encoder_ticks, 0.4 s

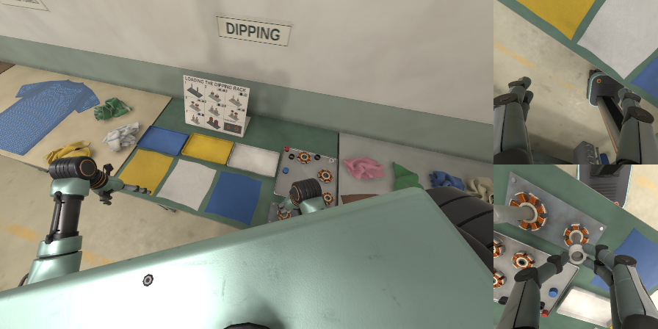R joints -32 0 125 0 -93 -91, 247 -237 146, 0 0 -100, -1 100 0, 17, tips 0 -17 145, 12 18 147, -12 17 146. L joints 4 35 102 36 -103 97, 430 402 233, 0 0 -100, 0 -100 0, 126, tips 0 75 145, 12 -74 147, -12 -74 147. Torso joints 930. Base. Camera 115 -14 874, 47 -11 -88, -23 -97 0
1689,2051,3472,2053,987,1018,17,0,-17,145,12,18,147,-12,17,146,2089,2445,3207,2456,872,3151,126,0,75,145,12,-74,147,-12,-74,147,930,0,0,2048

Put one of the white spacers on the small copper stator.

1690,2052,3448,2055,1010,1018,2,0,-8,142,12,9,144,-12,9,144,2089,2445,3207,2456,872,3151,126,0,75,145,12,-74,147,-12,-74,147,930,0,0,2048
